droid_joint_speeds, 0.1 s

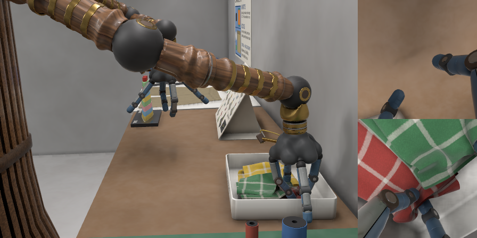R joints 24 61 -89 49 65 -70 29, 835 -207 33, 5 0 -100, 100 0 5, 1, tips 0 -9 180, 116 0 177, 0 12 182, -115 0 177. L joints 67 69 -113 130 60 -87 -2, 471 235 174, 0 0 -100, -34 94 0, 70, tips 0 45 179, 144 0 159, 0 -45 179, -146 0 158. Torso joints 495. Base. Camera 589 -1220 522, -6 97 -26, 100 5 -4

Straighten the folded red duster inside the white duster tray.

[0.08, 0.04, 0.02, 0.15, -0.02, -0.09, 0.05, 1.00, 0.000, 0.000, 0.000, 0.000, 0.000, 0.000, 0.000, 0.000, 0.000, 0.000, 0.000, 0.000, 0.00, 0.00, 0.00, 0.00, 0.00, 0.00, 0.00, 0.64, 0.000, 0.000, 0.000, 0.000, 0.000, 0.000, 0.000, 0.000, 0.000, 0.000, 0.000, 0.000, 0.000, 0.000, 0.000, 0.00]
